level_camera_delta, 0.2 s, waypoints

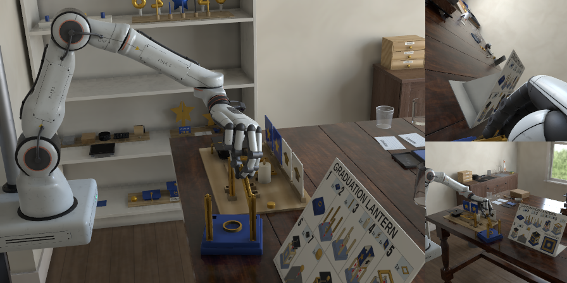R 56 620 1346, -5 88 -47, 61 -35 -71, 9, tips 21 51 176, 34 81 178, 9 82 178, -15 61 79, -31 60 72. Base. Camera 778, -1 37 93, 100 4 0

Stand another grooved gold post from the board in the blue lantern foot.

R502504500499502499491t501512496i498492497m499494497r500499501l501499501 B499500500
